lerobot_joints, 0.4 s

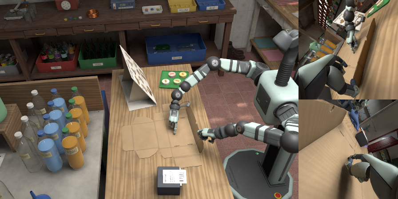R joints 107 11 37 61 -4 -33 -81, 638 -28 825, 18 8 -98, 21 97 11, 0, tips 28 65 79, 25 92 102, 5 34 54, -8 31 49. L joints 136 53 43 126 28 11 -57, 493 154 900, 18 -11 -98, -82 53 -21, 26, tips 13 -13 91, 13 -66 91, 5 -37 63, -9 -34 55. Torso joints 617. Base. Camera 831 1120 2069, -4 -75 -65, -99 9 -5
{"right_j1.pos": 107.4, "right_j2.pos": 11.3, "right_j3.pos": 36.9, "right_j4.pos": 61.4, "right_j5.pos": -3.7, "right_j6.pos": -33.2, "right_j7.pos": -81.4, "right_grip.pos": 0, "right_thumb_x.pos": 27.9, "right_thumb_y.pos": 65.3, "right_thumb_z.pos": 79.2, "right_index_x.pos": 24.9, "right_index_y.pos": 91.9, "right_index_z.pos": 102.0, "right_middle_x.pos": 4.6, "right_middle_y.pos": 34.0, "right_middle_z.pos": 53.7, "right_ring_x.pos": -8.4, "right_ring_y.pos": 31.4, "right_ring_z.pos": 49.1, "left_j1.pos": 135.5, "left_j2.pos": 53.4, "left_j3.pos": 43.5, "left_j4.pos": 125.6, "left_j5.pos": 28.0, "left_j6.pos": 11.4, "left_j7.pos": -56.7, "left_grip.pos": 32, "left_thumb_x.pos": 13.1, "left_thumb_y.pos": -12.9, "left_thumb_z.pos": 90.6, "left_index_x.pos": 13.2, "left_index_y.pos": -66.0, "left_index_z.pos": 91.3, "left_middle_x.pos": 5.1, "left_middle_y.pos": -36.6, "left_middle_z.pos": 62.9, "left_ring_x.pos": -8.7, "left_ring_y.pos": -34.3, "left_ring_z.pos": 55.0, "t1.pos": 617.3, "forward.pos": 0.0, "left.pos": 0.0, "turn_left.pos": 0.0}

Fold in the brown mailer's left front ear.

{"right_j1.pos": 106.6, "right_j2.pos": 9.1, "right_j3.pos": 35.1, "right_j4.pos": 60.5, "right_j5.pos": -1.8, "right_j6.pos": -34.1, "right_j7.pos": -82.1, "right_grip.pos": 0, "right_thumb_x.pos": 27.9, "right_thumb_y.pos": 65.2, "right_thumb_z.pos": 79.1, "right_index_x.pos": 27.9, "right_index_y.pos": 70.2, "right_index_z.pos": 106.4, "right_middle_x.pos": 4.6, "right_middle_y.pos": 34.0, "right_middle_z.pos": 53.6, "right_ring_x.pos": -8.4, "right_ring_y.pos": 31.4, "right_ring_z.pos": 49.0, "left_j1.pos": 135.0, "left_j2.pos": 53.1, "left_j3.pos": 43.4, "left_j4.pos": 124.7, "left_j5.pos": 27.6, "left_j6.pos": 11.1, "left_j7.pos": -57.1, "left_grip.pos": 32, "left_thumb_x.pos": 12.5, "left_thumb_y.pos": -12.9, "left_thumb_z.pos": 90.7, "left_index_x.pos": 13.2, "left_index_y.pos": -66.2, "left_index_z.pos": 91.3, "left_middle_x.pos": 5.1, "left_middle_y.pos": -36.5, "left_middle_z.pos": 62.9, "left_ring_x.pos": -8.7, "left_ring_y.pos": -34.3, "left_ring_z.pos": 54.9, "t1.pos": 616.4, "forward.pos": 0.1, "left.pos": 0.0, "turn_left.pos": 0.0}
